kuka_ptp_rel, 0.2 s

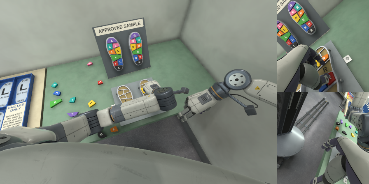R joints 66 62 -84 116 -70 67 104, 362 -188 107, 0 1 -100, -49 87 1, 86, tips 15 -4 124, 24 98 126, 6 98 126, -10 40 66, -22 39 60. L joints 30 5 -63 102 -18 -108 81, 480 -6 53, 14 5 -99, -88 -45 -15, 12, tips 14 -30 122, 16 -70 125, 6 -44 74, -10 -40 66, -22 -39 59. Torso joints 727. Base. Head 10 57. Camera 114 12 625, 53 9 -84, 17 -99 0

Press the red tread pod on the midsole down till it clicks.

R: PTP_REL {A1 0.00, A2 0.22, A3 0.01, A4 0.32, A5 -0.06, A6 -0.09, A7 0.07}
R: GRIP(86.6)
L: PTP_REL {A1 0.63, A2 -0.31, A3 0.47, A4 1.78, A5 0.07, A6 -2.04, A7 -1.21}
L: GRIP(23.9)
L: SET_thumb({thumb_x 0.4, thumb_y 2.3, thumb_z 1.0})
